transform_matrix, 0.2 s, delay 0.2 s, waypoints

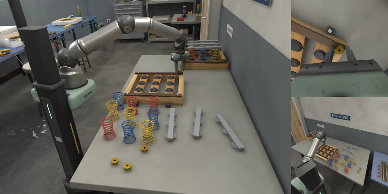R 467 -533 79, 0 -1 -100, 72 -69 1, 39. Base. Camera -841 -911 628, 79 39 -48, 41 -91 -6
matrix: 0.693 0.721 0.003 0.467 0.721 -0.693 -0.005 -0.533 -0.002 0.005 -1.000 0.079; gripper: 0.039
base: 0.000 0.000 0.000

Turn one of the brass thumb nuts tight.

matrix: -0.198 0.980 0.004 0.468 0.980 0.198 -0.003 -0.533 -0.003 0.003 -1.000 0.078
